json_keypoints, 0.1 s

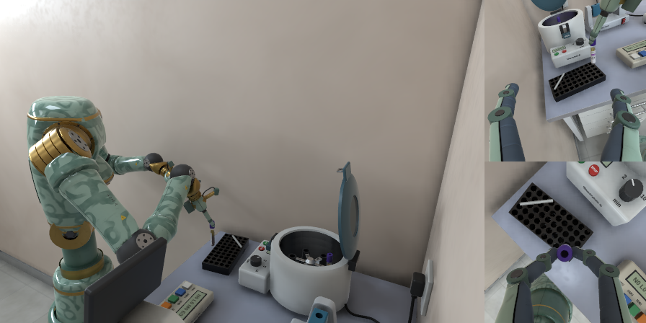R 380 -103 149, 44 2 -90, 9 -100 2, 10, tips 0 -11 96, 0 10 97. L 336 70 187, 58 -73 -36, -81 -50 -30, 83, tips 0 50 96, 0 -49 97. Camera 224 -935 628, 27 91 -33, 96 -28 1
{"right": {"points": [327.5, -105.5, 256.1, 379.2, -88.0, 148.3, 381.7, -117.6, 148.7], "thumb": [0.0, -11.0, 96.4], "index": [0.0, 9.7, 96.9]}, "left": {"points": [266.0, 157.5, 229.9, 294.1, 43.9, 171.9, 377.8, 95.7, 202.7], "thumb": [0.0, 49.7, 96.4], "index": [0.0, -49.4, 96.7]}}

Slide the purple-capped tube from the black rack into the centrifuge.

{"right": {"points": [351.5, -119.4, 297.7, 404.1, -109.5, 189.8, 404.8, -129.5, 190.2], "thumb": [0.0, -0.6, 92.4], "index": [0.0, -4.1, 90.0]}, "left": {"points": [266.1, 157.6, 229.8, 294.2, 44.0, 171.8, 377.9, 95.9, 202.7]}}
